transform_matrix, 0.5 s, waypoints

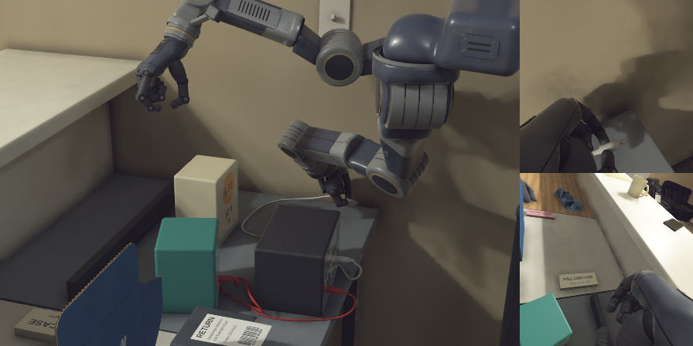R 576 188 341, -22 10 -97, 42 91 0, 10, tips 18 29 107, 18 65 108, 6 44 74, -10 40 66, -22 39 60. L 387 -227 29, -36 -6 -93, -20 98 2, 1, tips 17 -35 106, 19 -56 108, 7 -45 62, -10 -43 56, -22 -42 51. Base. Camera -329 1319 831, 48 -78 -39, -85 -53 0
right matrix: -0.882 0.416 -0.223 0.576 0.404 0.909 0.101 0.188 0.245 -0.001 -0.970 0.341; gripper: 0.010; thumb: 0.018 0.029 0.107; index: 0.018 0.065 0.108; middle: 0.006 0.044 0.074; ring: -0.010 0.040 0.066; little: -0.022 0.039 0.060
left matrix: -0.909 -0.203 -0.363 0.387 -0.196 0.979 -0.058 -0.227 0.367 0.018 -0.930 0.029; gripper: 0.001; thumb: 0.017 -0.035 0.106; index: 0.019 -0.056 0.108; middle: 0.007 -0.045 0.062; ring: -0.010 -0.043 0.056; little: -0.022 -0.042 0.051
base: 0.000 0.000 0.000

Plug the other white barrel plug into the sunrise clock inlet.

right matrix: -0.881 0.416 -0.223 0.576 0.404 0.909 0.101 0.188 0.245 -0.001 -0.970 0.341; gripper: 0.011; thumb: 0.017 0.029 0.108; index: 0.017 0.065 0.108; little: -0.021 0.039 0.060
left matrix: -0.765 -0.531 -0.364 0.402 -0.530 0.841 -0.112 -0.204 0.365 0.107 -0.925 0.060; gripper: 0.000; thumb: 0.019 -0.043 0.103; index: 0.020 -0.048 0.104; little: -0.021 -0.041 0.051
